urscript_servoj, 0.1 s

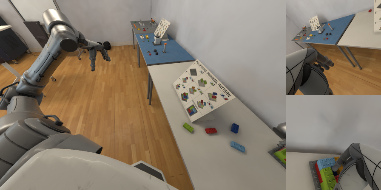R joints 29 69 -43 91 40 -94 121, 570 -637 85, 1 -1 -100, -8 -100 1, 30, tips 13 18 134, 16 83 135, 7 47 80, -11 44 71. L joints 13 70 20 133 71 -99 38, 495 458 366, 0 0 -100, -100 0 0, 104, tips 9 10 133, 25 -112 135, 7 -113 135, -11 -113 131. Torso joints 729. Base. Camera 127 32 665, 61 27 -75, 40 -91 0
servoj([0.4999, 1.2038, -0.7517, 1.5841, 0.6904, -1.6457, 2.1088]) # right
rq_move(181) # right
set_thumb([0.013, 0.018, 0.134]) # right
set_index([0.016, 0.083, 0.135]) # right
set_middle([0.007, 0.047, 0.080]) # right
set_ring([-0.011, 0.044, 0.071]) # right
servoj([0.2257, 1.2208, 0.3417, 2.3269, 1.2354, -1.7267, 0.6556]) # left
rq_move(0) # left
set_thumb([0.009, 0.010, 0.133]) # left
set_index([0.025, -0.112, 0.135]) # left
set_middle([0.007, -0.113, 0.135]) # left
set_ring([-0.011, -0.113, 0.131]) # left
set_torso([0.729])
set_base([0.000, 0.000, 0.0000])

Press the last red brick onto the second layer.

servoj([0.4888, 1.2174, -0.7682, 1.6624, 0.6502, -1.5855, 2.0307]) # right
set_ring([-0.011, 0.044, 0.070]) # right
set_base([0.000, 0.000, 0.0004])
